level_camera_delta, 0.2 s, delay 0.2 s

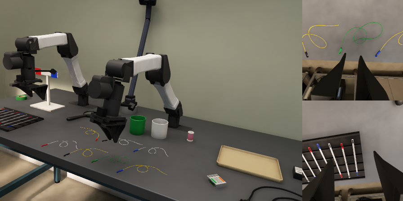R -525 307 1044, -1 100 2, 93 1 -37, 75. L -104 347 732, -14 98 -15, 80 2 -60, 25. Camera 1229, 2 26 97, 100 -9 0

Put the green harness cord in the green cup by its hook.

L459534476493510503500
